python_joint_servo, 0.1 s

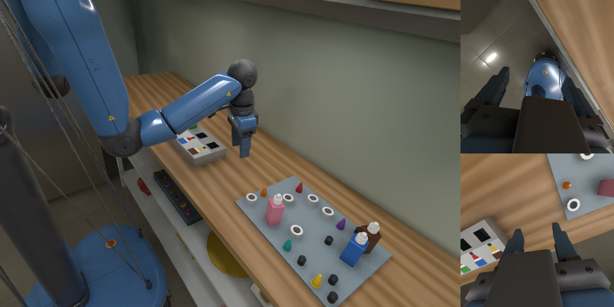R joints 13 4 117 0 -114 4, 448 -301 144, 11 -2 -99, -30 -95 -1, 52. L joints 58 -12 127 0 -113 -17, 227 449 116, 3 3 -100, 66 -75 -1, 94. Torso joints 784. Base. Camera 10 -745 555, 55 61 -57, 78 -61 10
right.servo_j([0.234, 0.062, 2.036, 0.008, -1.986, 0.075])
right.gripper.move(0.052)
left.servo_j([1.013, -0.202, 2.219, 0.004, -1.974, -0.296])
left.gripper.move(0.094)
torso.move(0.784)
base.move(0.000, 0.000, 0.000)

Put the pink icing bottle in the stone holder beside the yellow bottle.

right.servo_j([0.360, 0.089, 1.998, -0.002, -1.978, -0.013])
